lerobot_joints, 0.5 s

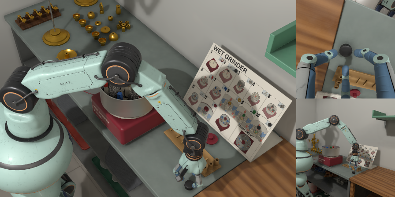R joints 49 55 84 7 37 -132, 367 -439 60, 0 0 -100, 21 98 0, 43, tips 0 -29 147, 26 15 146, -25 15 146. Torso joints 312. Base. Camera -258 -1009 1365, 41 55 -73, 80 -60 0
{"j1.pos": 48.9, "j2.pos": 55.3, "j3.pos": 84.2, "j4.pos": 6.7, "j5.pos": 37.4, "j6.pos": -132.0, "grip.pos": 30, "thumb_x.pos": 0.0, "thumb_y.pos": -29.5, "thumb_z.pos": 146.5, "index_x.pos": 25.9, "index_y.pos": 14.7, "index_z.pos": 146.3, "middle_x.pos": -25.3, "middle_y.pos": 14.5, "middle_z.pos": 146.3, "t1.pos": 312.0, "forward.pos": 0.0, "left.pos": 0.0, "turn_left.pos": 0.0}

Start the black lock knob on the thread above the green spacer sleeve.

{"j1.pos": 48.6, "j2.pos": 56.8, "j3.pos": 84.1, "j4.pos": 6.1, "j5.pos": 35.7, "j6.pos": -131.6, "grip.pos": 31, "thumb_x.pos": 0.0, "thumb_y.pos": -29.6, "thumb_z.pos": 146.5, "index_x.pos": 25.9, "index_y.pos": 14.8, "index_z.pos": 146.2, "middle_x.pos": -25.4, "middle_y.pos": 14.5, "middle_z.pos": 146.2, "t1.pos": 312.0, "forward.pos": 0.0, "left.pos": 0.0, "turn_left.pos": 0.0}
